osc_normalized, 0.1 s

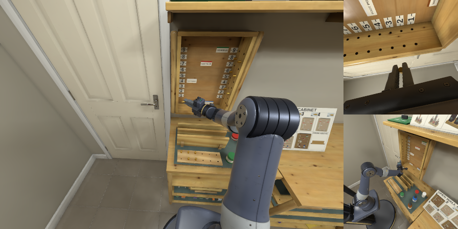R 633 246 1151, 48 87 -5, 10 -12 -99, 10. Base. Camera 23 176 1563, 73 20 -65, 26 -97 0

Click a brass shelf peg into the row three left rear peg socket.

[0.137, 0.038, 0.027, 0.040, 0.037, -0.026, 0.99, 0.000, 0.000, 0.000]
